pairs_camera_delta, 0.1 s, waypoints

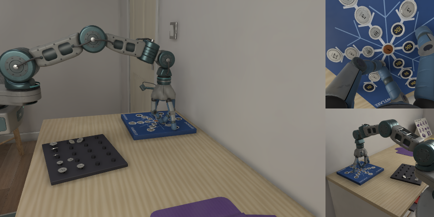R 0 47 1085, -3 96 29, 88 -11 45, 0, tips 0 -7 157, 98 0 156, 0 9 157, -98 0 156. Base. Camera 403, 3 -96 -29

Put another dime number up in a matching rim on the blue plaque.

position x=+0 y=+0 z=+0 rotation rx=+0.4 ry=-0.1 rz=-0.8 grip=+1 thumb thumb_x=+0 thumb_y=-3 thumb_z=-1 index index_x=+15 index_y=+0 index_z=-9 middle middle_x=+0 middle_y=+1 middle_z=-2 ring ring_x=-18 ring_y=+0 ring_z=-11 | base forward=+0 left=+0 turn_left=+0.0
